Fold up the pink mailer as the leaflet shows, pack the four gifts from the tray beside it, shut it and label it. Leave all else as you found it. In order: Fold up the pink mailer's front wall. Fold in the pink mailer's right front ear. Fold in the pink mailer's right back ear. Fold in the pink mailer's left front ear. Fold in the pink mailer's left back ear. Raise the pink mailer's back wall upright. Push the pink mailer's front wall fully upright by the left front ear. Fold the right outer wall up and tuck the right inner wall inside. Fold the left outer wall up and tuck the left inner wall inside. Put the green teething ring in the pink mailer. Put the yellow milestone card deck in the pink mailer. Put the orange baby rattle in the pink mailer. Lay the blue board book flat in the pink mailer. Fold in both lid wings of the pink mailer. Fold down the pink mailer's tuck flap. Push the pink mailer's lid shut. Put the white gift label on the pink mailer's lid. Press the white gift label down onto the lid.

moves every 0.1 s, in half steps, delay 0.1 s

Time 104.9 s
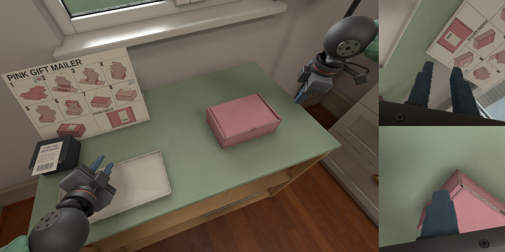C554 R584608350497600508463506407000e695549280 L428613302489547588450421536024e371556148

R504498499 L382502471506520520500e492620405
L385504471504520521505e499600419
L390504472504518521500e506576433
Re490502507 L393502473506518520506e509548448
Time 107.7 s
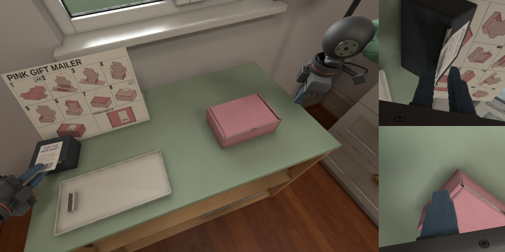C554 R584608350497600508464506407000e695549280 L372625304504540592490409540006e369583128

hold
L501492497
L502470496
L505444497
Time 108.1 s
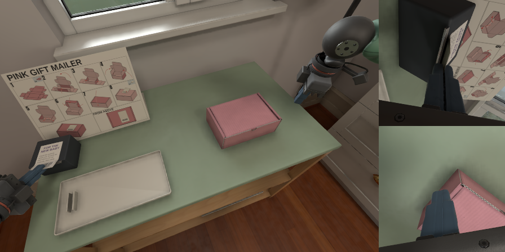C554 R584608350497600508464506407000e695549280 L372624304504539592490409540000e369583128

L517414501
L538402506
L573426516
L603460525500498500500
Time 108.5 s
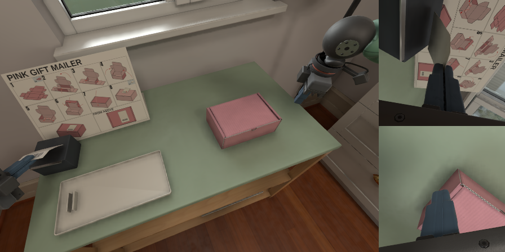C554 R584608350497600508464506407000e695549280 L377607305504539592490409539000e369582128

L621482530500496500500e497470560
L623490529e499466570
L620488528500498500500e501468577
L619490527500498500500e503474584
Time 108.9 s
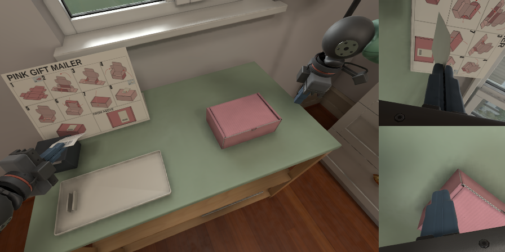C554 R584608350497600508464506407000e695549280 L402603312502540592489409540000e369577138

L620492528e506476592
L623492529500498500500e509472597
L623492529e515474605
L621490530500498500500e518474606
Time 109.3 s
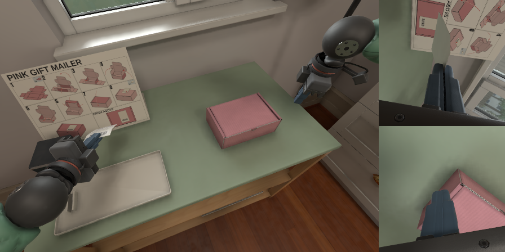C554 R584608350497600508464506407000e695548280 L428602319500540592488409539000e369571154

L623490529500498500500e525472613
L620490528e530476614
L618490529500498500500e535480618
L618490529500496500500e542480621
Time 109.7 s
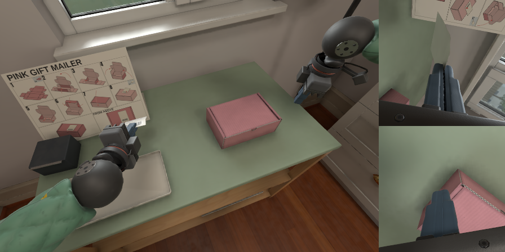C554 R584608350497600508464506407000e695549280 L454601327499540592488409539000e373566176

L621492527e552480624
L620494528501498502500e555482619
L617492528e564482618
L623494529500498500500e574484622
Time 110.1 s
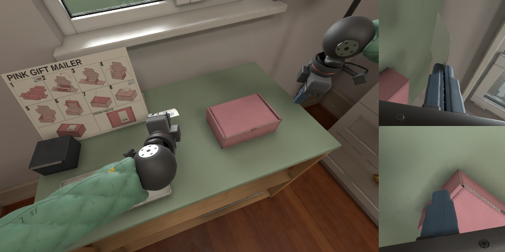C554 R585608350497600508464506407000e695548280 L480600334497539592488409539000e383561201

L621496530e578488617
L620500528e580494610
L617502528e583496603
L617502528e591498600
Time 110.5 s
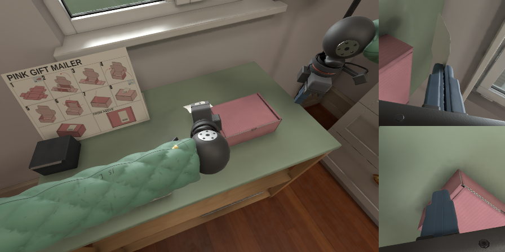C554 R585608350497600508464506407000e695548280 L506600341496540592487409539000e398557225

L620502528e596500597
L617502528e598504589
L617500528e601508584
L610500525e596506573
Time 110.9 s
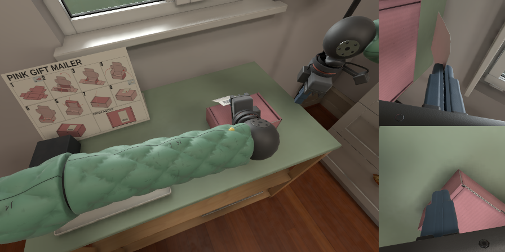C554 R585608350497600508464506407000e695548280 L532601348496540592487409539000e418555245

L588500521e581508557
L564500513e561512541
L531498506e534512523
hold
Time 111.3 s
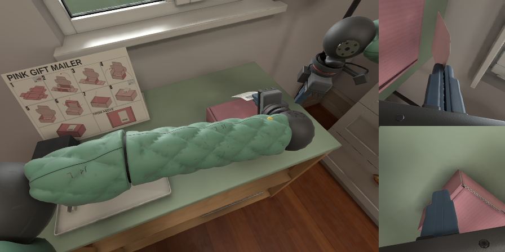C554 R585608350497600508464506407000e695548280 L550602353496540592487409539000e435555257

hold
L498496497
hold
hold
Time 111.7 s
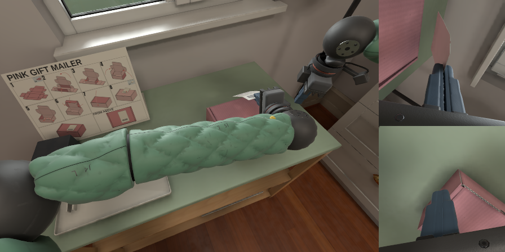C554 R585608350497600508464506407000e695548280 L550602353496540592487409539000e436555258

L498498497
L494498494
hold
hold
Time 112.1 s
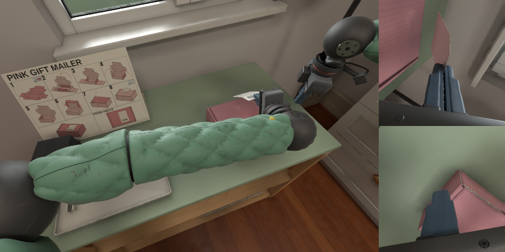C554 R585608350497600508464506407000e695548280 L549602353496540592487409539000e436555258

hold
R493502514 L499508498
R487508535497500499500 L498518497
R479518555496500498500 L499530491
